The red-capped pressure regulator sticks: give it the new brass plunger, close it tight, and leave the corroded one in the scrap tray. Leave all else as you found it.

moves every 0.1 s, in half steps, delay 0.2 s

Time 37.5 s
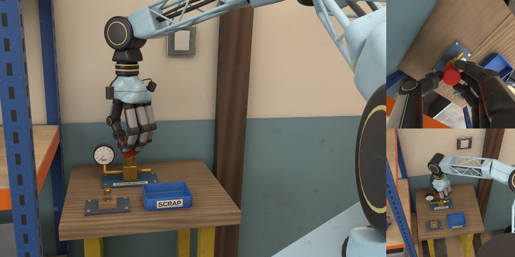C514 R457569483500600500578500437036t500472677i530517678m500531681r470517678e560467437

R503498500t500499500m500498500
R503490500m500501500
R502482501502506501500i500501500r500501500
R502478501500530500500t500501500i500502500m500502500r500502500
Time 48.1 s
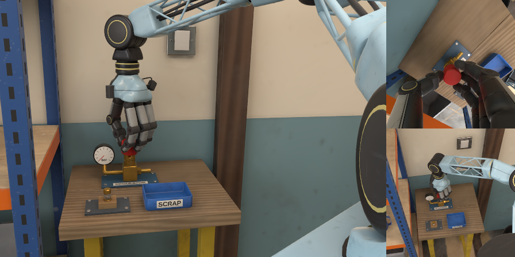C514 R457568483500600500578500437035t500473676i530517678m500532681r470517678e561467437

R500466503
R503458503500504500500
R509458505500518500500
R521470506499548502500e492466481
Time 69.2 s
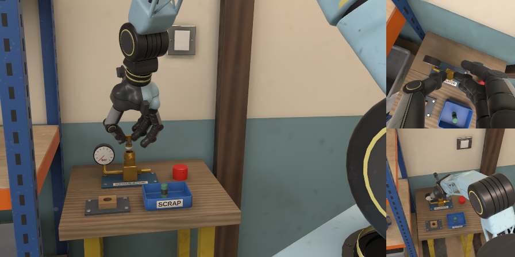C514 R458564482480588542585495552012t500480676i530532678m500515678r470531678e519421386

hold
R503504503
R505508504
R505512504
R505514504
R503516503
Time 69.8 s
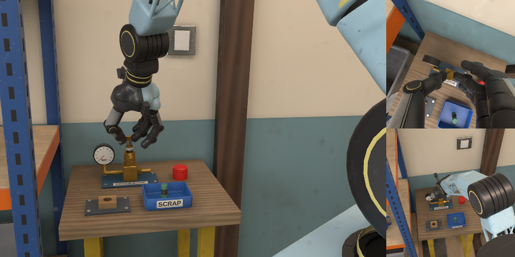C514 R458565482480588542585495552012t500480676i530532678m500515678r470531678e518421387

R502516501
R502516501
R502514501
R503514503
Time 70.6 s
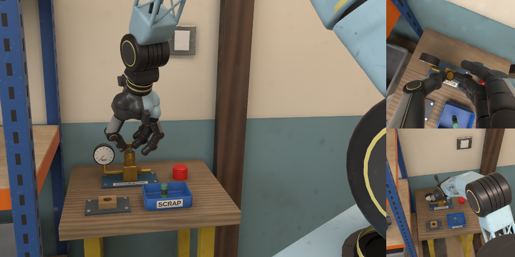C514 R458569482480588542585495552012t500480676i530532678m500515678r470531678e517423389

hold
R502506501
hold
hold
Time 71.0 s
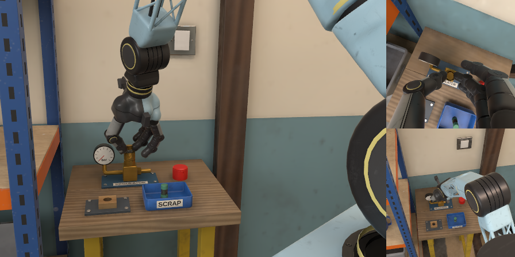C514 R458570482479588542585495552012t500481676i530532678m500516678r470531678e516424389

Rt500485499m500508499
Rt500487499m500507499
Rt500488498m500507499
Rt500494500m500509501
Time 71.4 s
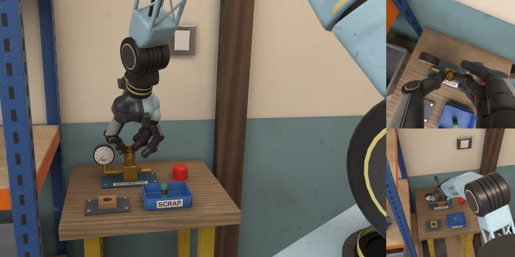C514 R458571482480588542585495552019t500475676i530532678m500518677r470531678e516424389

Rt500500501m500505501
Rt500503501
hold
hold
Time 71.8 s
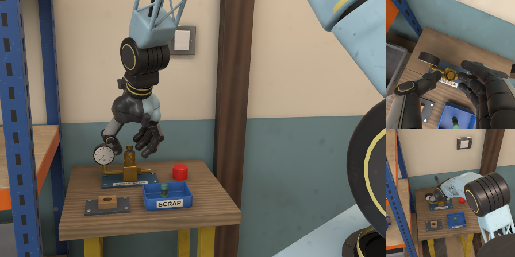C514 R458571482480588542585495552035t500469676i530532678m500527678r470531678e516424390

hold
R503492503t500497500i500499500m500504500r500499500
R503478503t500493500i500503500m500508500r500503500
R503460503t500490500i500506500m500510500r500506500
R502452504500498497500t500491500i500507500m500508500r500507500
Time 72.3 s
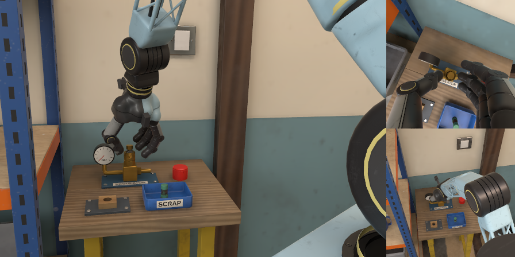C514 R458570482480588542585495552034t500470676i530532678m500527678r470531678e516424389

R512454507499482489500m500505500
R525464510499462479500
R536482516496450473500e541492513
R537502514494444472500e538502526
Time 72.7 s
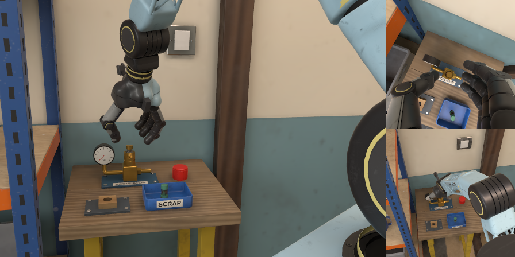C514 R460560482481589541580490559054t500460676i530538678m500538678r470538678e523419386

R537514514495440471500e533508529
R540516514494434472500
R544512515493432471500
R546514516491428472500
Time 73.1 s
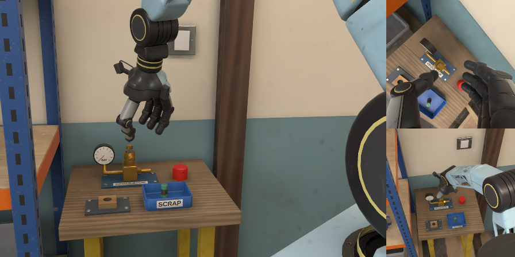C514 R466559484485593533552479583056t500459676i530539678m500538678r470539678e531420392

R543516517490424474500
R546516516489422476500
R547516518488422480500
R546516516487422482500
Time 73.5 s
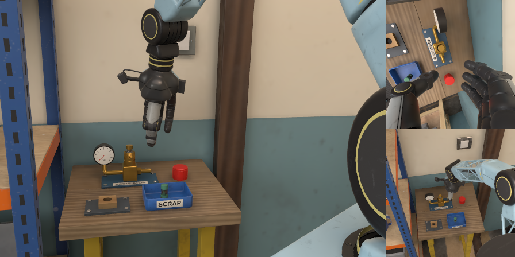C514 R475562486490597522499478598056t500459676i530539678m500538678r470539678e542425402

R547516518485422483500e538532538
R547518518484418485500e537536540
R543528517486428489500e527538537
R531544512489448491500e509534530
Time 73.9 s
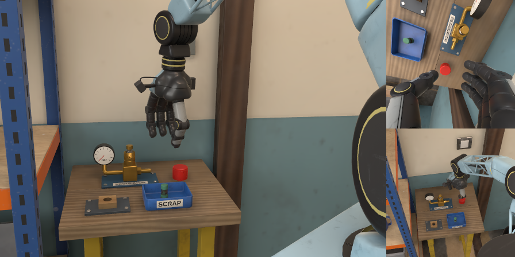C514 R486565490496600508439492578056t500459676i530539678m500538678r470539678e555435414

R515556507494470495500
R505556504
R500548503
R502538501
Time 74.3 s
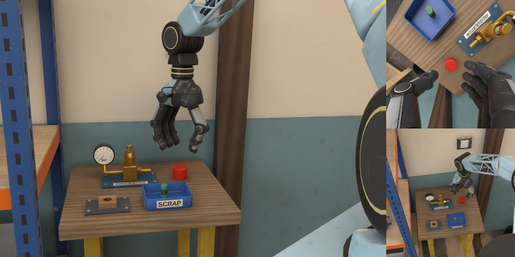C514 R492572492500600501416500555056t500459676i530539678m500538678r470539678e559441420

R503526503
R502518501
hold
hold
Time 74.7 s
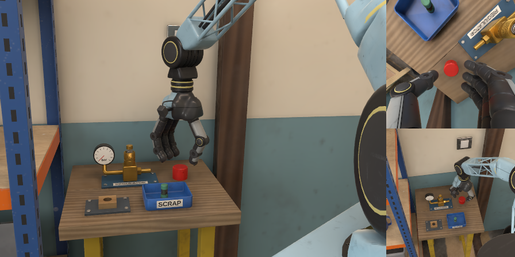C514 R492580492500600500416500554056t500459676i530539678m500538678r470539678e557445423

hold
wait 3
R499502502
hold
hold
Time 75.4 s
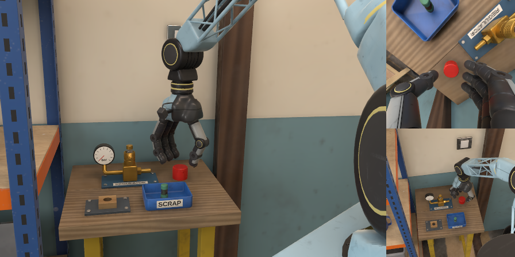C514 R492580492500600501416500554056t500459676i530539678m500538678r470539678e557445423

hold
R502512501
R502520501
R502530501
R502534504
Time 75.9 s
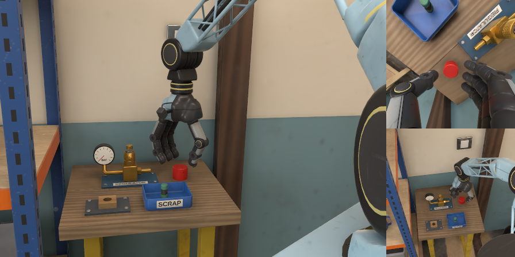C514 R491581491500600501416500554056t500459676i530539678m500538678r470539678e557445423

R502530504
R500524503
R500516500
R500510500
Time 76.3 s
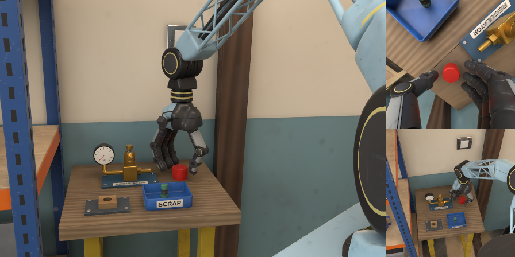C514 R492587492500600500416500554056t500459676i530539678m500538678r470539678e556449426

hold
hold
Rt500511500i500490500m500489500r500490500
Rt500512500i500491501m500490500r500491501
Ri500491501m500490500r500491501
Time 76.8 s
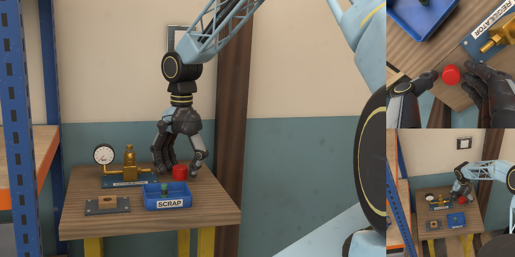C514 R491588491500600501416500554056t500459676i530539678m500538678r470539678e556449426

Ri500490500m500491500r500490500
Rt500505500i500489500m500490500r500489500
Rt500507500i500489499m500489500r500489499
Rt500510499m500487498
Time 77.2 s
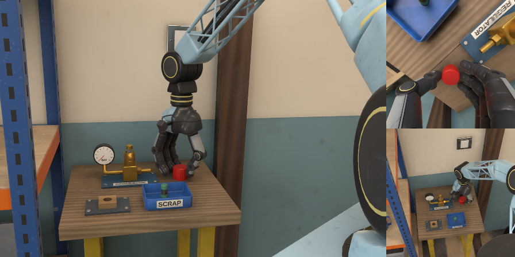C514 R491588491500600501416500554037t500469676i530528679m500529679r470527679e556449426

Rt500512498m500484496
Rt500514496
Rt500515495
hold
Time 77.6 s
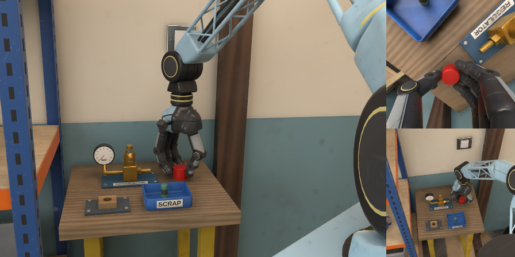C514 R491588491500600501416500554035t500470677i530517678m500528680r470517678e556449426

hold
R500498503
R500488503
R500474503
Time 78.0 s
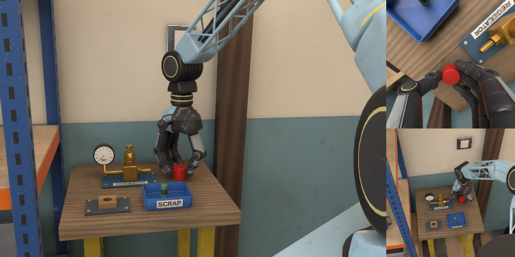C514 R492588491500600501416500554035t500471676i530517678m500529680r470517678e556449426

R502462501e496472479
R502444501
R502432504497498500500
R496422502497488500500
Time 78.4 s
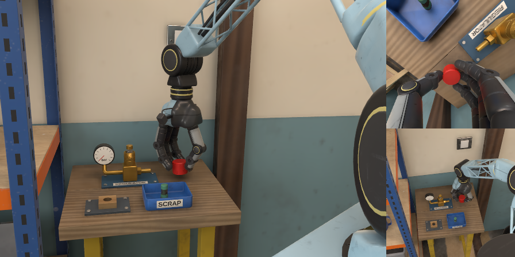C514 R491583491500600501416500554035t500472676i530517678m500530681r470517678e557446424

R492428501500474500500
R481446498500450500500
R475466496498428499500
R468484495497410500500e507510508
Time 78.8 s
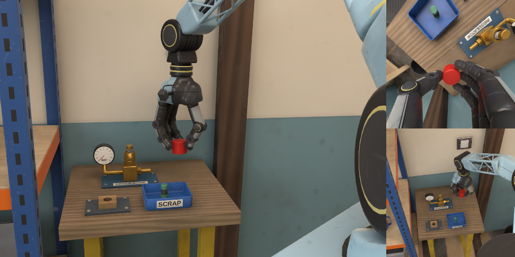C514 R490567491500600501411500546035t500472676i530517678m500530681r470517678e559440419

R464490494497402500500e507516513
R464494494499398502500e505518517
R462494493500398500500e499518514
R464494494500398500500
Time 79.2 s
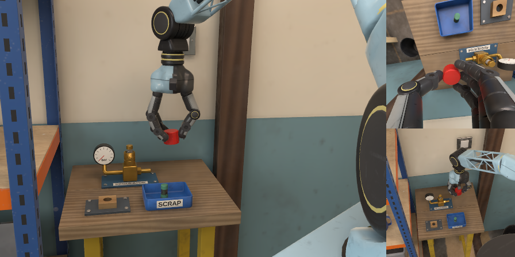C514 R483561490500600500402500479035t500472676i530517678m500530681r470517678e564444422

R464494494499400502500
R465494495499402502500
R464494494500402500500e491524518
R465494492500402500500
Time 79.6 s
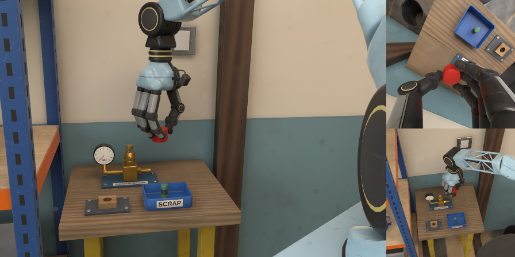C514 R476559488500600500441500419035t500472676i530517678m500530681r470517678e566450427

R465496492499404502500
R467494494499404502500
R464494494499404502500e482528519
R465494495500404500500e479528519
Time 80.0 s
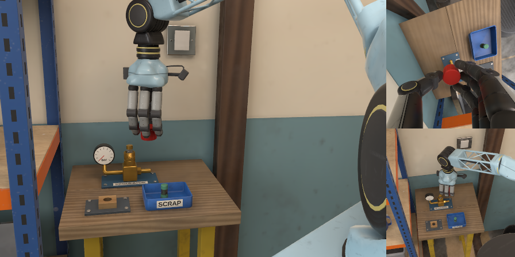C514 R469558486500600500498500400035t500472676i530517678m500530681r470517678e566455430

R467496494500406500500e476526517
R469498493500414500500e476524514
R472508493499426502500
R481524498499446502500
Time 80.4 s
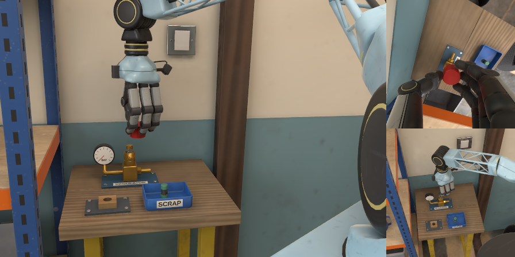C514 R462556484500600500562500422035t500472676i530517678m500530681r470517678e565462435

R490538500500472500500
R499542502500490500500
R502536501
R502526501
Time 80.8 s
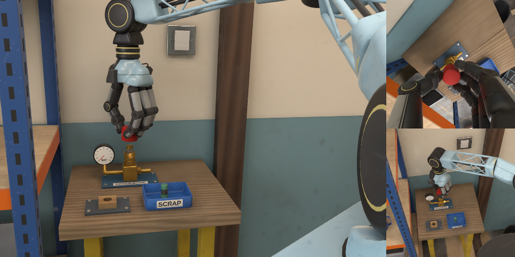C514 R458559483500600500588500452035t500472676i530517678m500530681r470517678e564468438

R502518501
hold
hold
hold
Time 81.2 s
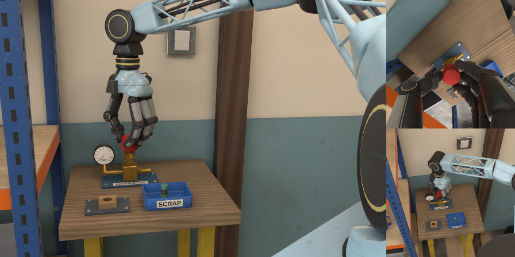C514 R457565483500600499588500453035t500472676i530517678m500530681r470517678e563471439

R499506502
R499510502
R499514502
R500514503
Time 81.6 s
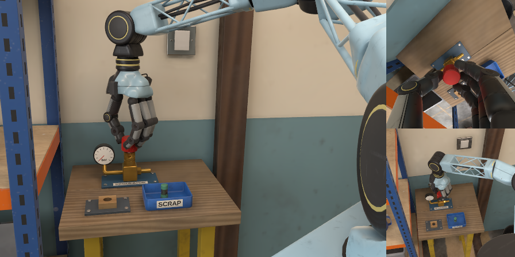C514 R457566483500600499588500453035t500472676i530517678m500530681r470517678e563471439

R502514501
R502514501
R502514501
R502502501t500500499
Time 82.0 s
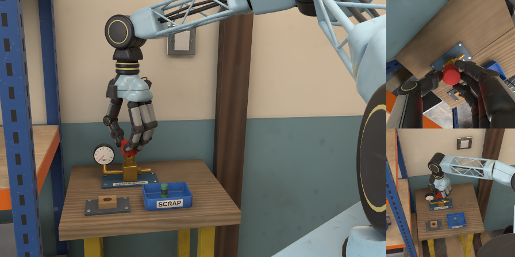C514 R457568483500600500588500453035t500471676i530517678m500530680r470517678e563472439

hold
hold
Rt500504498m500487496
Rt500507498m500489497
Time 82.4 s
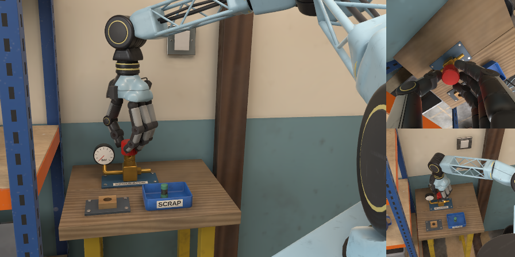C514 R458568483500600499588499453036t500468676i530517678m500528680r470517678e563472439

Rt500510497
R497502503502504501500
R499502504502532501500
R500504503500566500500
R499504502500586500500t500502500e468466485
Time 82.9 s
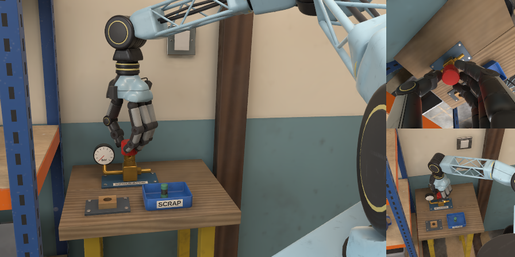C514 R457568483500600500587500451036t500470676i530517678m500529680r470517678e563472439

R499504502500590500500t500503501m500489497
R500504503502592501500t500505501m500490497
R499504504502592501500t500508500m500491497e467462481
R499506502500594500500t500509499m500491497
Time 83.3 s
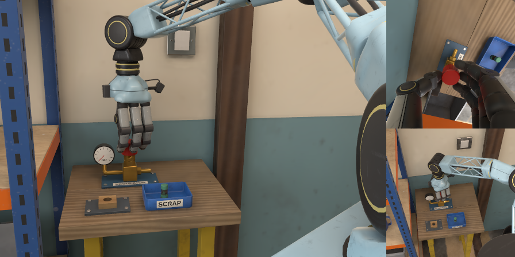C514 R457568483500600499544499410036t500469677i530517678m500528680r470517678e560466437

R500506503500594500500t500510497m500491497
R499506502500592500500e461466479
R499506502500592500500
R499506502500594500500
